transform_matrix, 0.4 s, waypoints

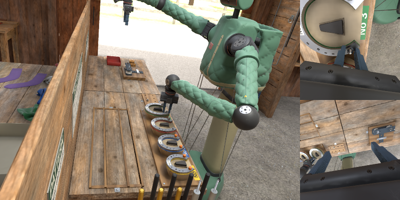R 755 -269 1370, 0 0 -100, 0 -100 0, 110. L 500 253 935, 0 -1 -100, -97 25 0, 24. Base. Camera 977 1530 1664, -24 -86 -44, -97 19 15
right matrix: 1.000 0.000 -0.002 0.755 0.000 -1.000 -0.002 -0.269 -0.002 0.002 -1.000 1.370; gripper: 0.110
left matrix: -0.251 -0.968 0.000 0.500 -0.968 0.251 -0.006 0.253 0.006 -0.001 -1.000 0.935; gripper: 0.024
base: 0.000 0.000 0.000

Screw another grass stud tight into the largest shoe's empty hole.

right matrix: 1.000 0.000 -0.001 0.756 0.000 -1.000 -0.002 -0.269 -0.001 0.002 -1.000 1.370
left matrix: -0.122 -0.993 -0.003 0.500 -0.993 0.122 0.000 0.252 0.000 0.003 -1.000 0.935; gripper: 0.011
base: 0.000 0.000 -0.001
